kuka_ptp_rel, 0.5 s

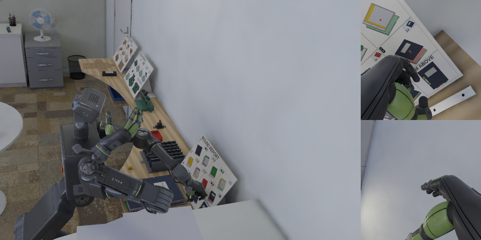R joints 102 44 28 137 70 -103 131, 140 -299 1511, 32 76 56, 75 -56 34, 96, tips 15 -12 123, 21 106 124, 4 106 125, -13 107 122, -28 104 102. L joints 84 -18 -95 52 -129 73 -103, 553 -188 890, 0 1 -100, -100 3 0, 17, tips 17 -25 107, 17 -70 107, 6 -44 75, -10 -40 66, -22 -39 60. Torso joints 393. Base. Camera -91 -1352 2117, 35 80 -50, 93 -34 10

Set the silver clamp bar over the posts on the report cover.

R: PTP_REL {A1 -0.02, A2 0.00, A3 0.05, A4 -0.01, A5 0.02, A6 -0.01, A7 -0.03}
L: PTP_REL {A1 -1.38, A2 -0.51, A3 -1.20, A4 0.63, A5 -1.11, A6 -0.24, A7 1.93}
